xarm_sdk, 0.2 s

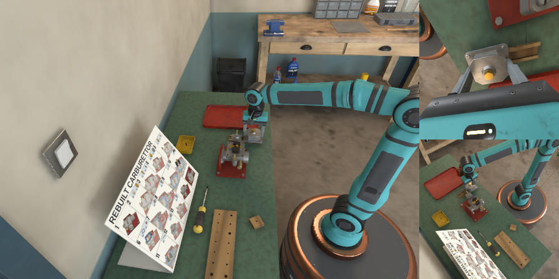R 565 -102 48, 0 0 -100, 97 24 0, 70. Camera 338 846 871, 33 -67 -66, -91 -41 -4
arm.set_servo_cartesian([564.8, -102.5, 47.7, -180.0, 0.1, 103.9])
arm.set_gripper_position(539)

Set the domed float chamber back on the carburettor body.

arm.set_servo_cartesian([566.8, -93.0, 99.5, -179.9, 0.0, 108.9])
arm.set_gripper_position(508)
